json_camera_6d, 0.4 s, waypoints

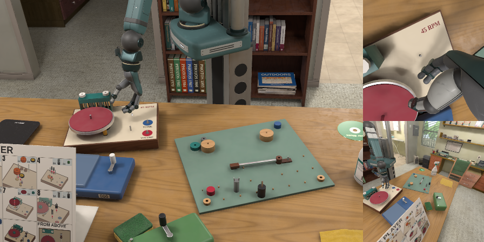R -225 -59 1521, -63 78 6, 69 52 50, 43, tips 15 18 125, 24 76 125, 6 76 125. Base. Camera 924, -6 -82 -57
{"arm": {"position": [-0.225, -0.059, 1.521], "rotation": [-0.356, -0.349, 0.867, 0.694, 0.523, 0.495], "gripper": 0.043, "thumb": [0.015, 0.018, 0.125], "index": [0.024, 0.076, 0.125], "middle": [0.006, 0.076, 0.125]}, "base": [0.000, 0.000, 0.000]}

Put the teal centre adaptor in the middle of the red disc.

{"arm": {"position": [-0.144, -0.022, 1.483], "rotation": [0.235, -0.200, 0.951, 0.731, 0.681, -0.038], "gripper": 0.044, "thumb": [0.015, 0.017, 0.125], "index": [0.024, 0.075, 0.125], "middle": [0.006, 0.076, 0.125]}, "base": [0.000, 0.000, 0.001]}
